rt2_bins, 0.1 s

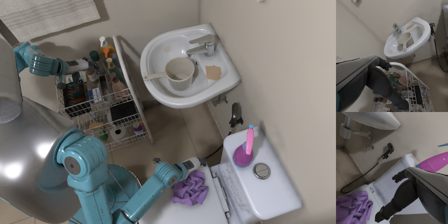R 279 -463 290, 0 -5 -100, 88 -48 2, 96, tips 15 -12 123, 21 106 124, 4 106 125. L 375 55 529, 0 0 -100, -97 26 0, 96, tips 15 12 123, 21 -106 124, 4 -106 125. Camera 9 -618 1396, 38 30 -88, 46 -88 -10

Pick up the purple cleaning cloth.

0 127 129 110 130 128 127 0 128 128 128 128 128 128 128 128 128 128 128 128 128 128 128 0 128 128 128 128 128 128 128 128 128
